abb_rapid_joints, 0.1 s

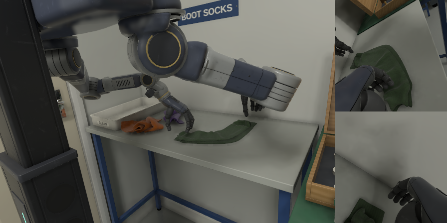R joints 31 67 -80 69 36 -60 48, 670 -174 66, 7 -1 -100, 99 -8 7, 51, tips 15 13 124, 21 80 125, 4 79 125, -13 80 121, -28 82 109. L joints 41 61 -94 106 59 -61 2, 410 26 46, -3 6 -100, -45 89 7, 60, tips 15 -9 124, 21 -83 126, 4 -85 125, -12 -85 121, -28 -87 109. Torso joints 606. Base. Camera -247 -522 384, 71 64 -29, 64 -76 -11
T_ROB_R: MoveAbsJ [31.0,67.0,-79.9,68.8,35.6,-60.4,48.1], vmax, fine, tool0;
T_ROB_R: g_MoveTo 51.3;
T_ROB_R: Set_thumb [15.4,13.0,124.3];
T_ROB_R: Set_index [21.0,79.5,125.4];
T_ROB_R: Set_middle [3.9,79.2,125.0];
T_ROB_R: Set_ring [-12.7,80.3,121.3];
T_ROB_R: Set_little [-27.5,81.7,109.1];
T_ROB_L: MoveAbsJ [41.0,61.0,-94.4,106.0,59.4,-61.0,2.2], vmax, fine, tool0;
T_ROB_L: g_MoveTo 60.4;
T_ROB_L: Set_thumb [14.9,-8.7,124.5];
T_ROB_L: Set_index [21.3,-82.9,125.9];
T_ROB_L: Set_middle [4.4,-85.4,125.2];
T_ROB_L: Set_ring [-12.2,-85.1,121.3];
T_ROB_L: Set_little [-27.9,-87.0,109.4];
Set_torso [605.7];
Set_base [0.0,0.0,0.0];

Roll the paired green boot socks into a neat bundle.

T_ROB_R: MoveAbsJ [36.5,68.6,-79.0,70.3,44.7,-57.9,34.0], vmax, fine, tool0;
T_ROB_R: g_MoveTo 50.2;
T_ROB_R: Set_thumb [15.2,13.5,124.4];
T_ROB_R: Set_index [20.6,79.8,125.5];
T_ROB_R: Set_ring [-12.6,80.4,121.2];
T_ROB_R: Set_little [-27.4,81.5,109.3];
T_ROB_L: MoveAbsJ [40.3,62.7,-93.4,106.5,60.9,-61.8,3.1], vmax, fine, tool0;
T_ROB_L: g_MoveTo 60.7;
T_ROB_L: Set_thumb [14.9,-8.9,124.5];
T_ROB_L: Set_index [21.2,-83.4,125.9];
T_ROB_L: Set_middle [4.4,-85.2,125.3];
T_ROB_L: Set_ring [-12.1,-85.1,121.3];
T_ROB_L: Set_little [-27.9,-87.2,109.4];
Set_base [-0.3,0.0,0.0];
